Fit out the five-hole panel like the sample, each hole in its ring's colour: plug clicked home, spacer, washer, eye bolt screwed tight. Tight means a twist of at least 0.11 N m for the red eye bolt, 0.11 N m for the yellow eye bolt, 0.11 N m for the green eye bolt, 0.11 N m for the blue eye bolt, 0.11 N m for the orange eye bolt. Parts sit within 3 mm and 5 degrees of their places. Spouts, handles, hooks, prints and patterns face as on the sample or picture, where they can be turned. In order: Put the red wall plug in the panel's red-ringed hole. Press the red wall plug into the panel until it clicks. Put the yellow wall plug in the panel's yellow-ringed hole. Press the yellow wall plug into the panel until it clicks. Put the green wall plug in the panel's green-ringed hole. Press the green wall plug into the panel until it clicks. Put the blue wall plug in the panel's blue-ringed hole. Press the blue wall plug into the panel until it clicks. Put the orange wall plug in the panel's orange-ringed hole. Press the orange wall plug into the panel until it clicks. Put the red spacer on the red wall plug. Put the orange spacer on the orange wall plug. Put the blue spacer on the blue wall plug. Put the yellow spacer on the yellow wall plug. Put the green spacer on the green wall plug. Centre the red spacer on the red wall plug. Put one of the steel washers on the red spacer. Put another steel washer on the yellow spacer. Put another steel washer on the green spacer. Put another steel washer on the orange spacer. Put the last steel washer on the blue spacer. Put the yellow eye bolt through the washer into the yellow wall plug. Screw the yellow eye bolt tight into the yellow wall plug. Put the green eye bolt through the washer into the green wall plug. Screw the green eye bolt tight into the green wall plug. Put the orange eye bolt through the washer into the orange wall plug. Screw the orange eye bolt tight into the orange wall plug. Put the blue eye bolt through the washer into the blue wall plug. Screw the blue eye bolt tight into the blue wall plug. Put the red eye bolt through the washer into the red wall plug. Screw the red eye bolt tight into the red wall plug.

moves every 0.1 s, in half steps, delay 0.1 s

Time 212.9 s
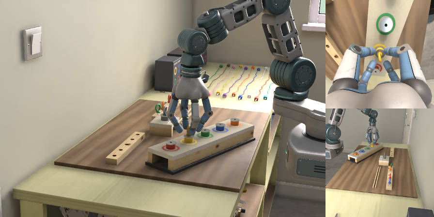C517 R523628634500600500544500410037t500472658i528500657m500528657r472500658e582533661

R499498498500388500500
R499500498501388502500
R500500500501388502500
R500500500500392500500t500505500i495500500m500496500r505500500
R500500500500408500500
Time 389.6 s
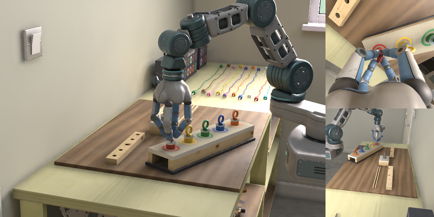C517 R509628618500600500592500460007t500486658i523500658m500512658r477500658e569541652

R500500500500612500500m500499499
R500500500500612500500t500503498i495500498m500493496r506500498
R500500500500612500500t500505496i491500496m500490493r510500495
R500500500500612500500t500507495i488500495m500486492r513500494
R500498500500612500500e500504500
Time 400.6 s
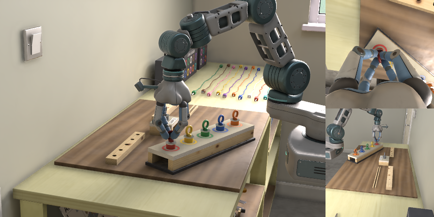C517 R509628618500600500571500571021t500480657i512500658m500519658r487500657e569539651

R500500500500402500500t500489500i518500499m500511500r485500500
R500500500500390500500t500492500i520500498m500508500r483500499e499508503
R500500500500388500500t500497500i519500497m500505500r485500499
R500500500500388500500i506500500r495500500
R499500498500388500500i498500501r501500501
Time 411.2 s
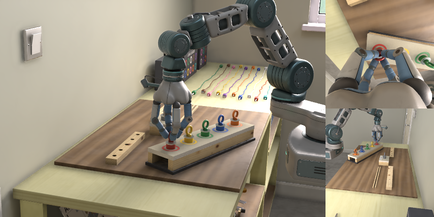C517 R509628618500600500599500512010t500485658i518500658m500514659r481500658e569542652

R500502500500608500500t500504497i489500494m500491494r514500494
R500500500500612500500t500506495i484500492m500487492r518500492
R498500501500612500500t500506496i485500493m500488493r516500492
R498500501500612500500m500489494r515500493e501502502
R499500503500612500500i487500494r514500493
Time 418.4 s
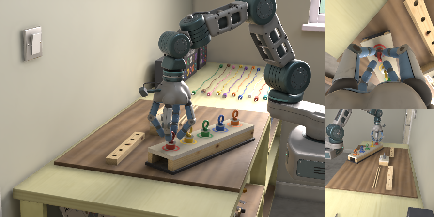C517 R509628618500600500525500597039t500470657i526500657m500528657r473500657e569539651

R500484500
R500464500i501500500
R500444500t500501500
R500428500t500488500i514500500m500513500r487500500
R500416500t500484500i517500500m500517500r483500500
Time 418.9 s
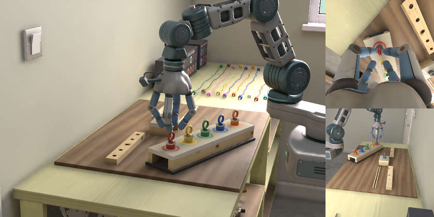C517 R509617618500600500525500597040t500470657i529500657m500529657r471500657e571537652

R500420500
R500440500
R500466500m500503500
hold
hold
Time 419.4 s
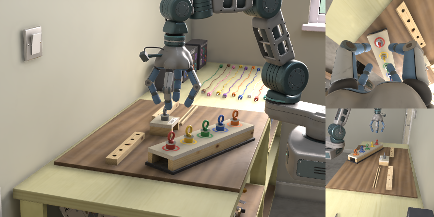C517 R509603618500600500525500597070t500456657i544500657m500544657r456500657e573535652

hold
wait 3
R500502500
hold
hold
hold
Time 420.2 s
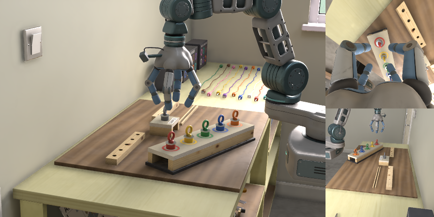C517 R509604618500600500525500597070t500456657i544500657m500544657r455500657e572535652

hold
hold
hold
hold
hold
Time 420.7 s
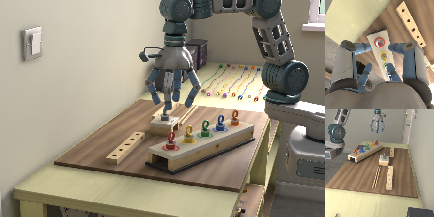C517 R509604618500600500525500597070t500456657i544500657m500544657r455500657e572535652

hold
hold
hold
hold
hold
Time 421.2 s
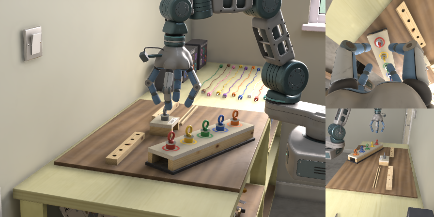C517 R509604618500600500525500597070t500456657i544500657m500544657r455500657e572535652

done
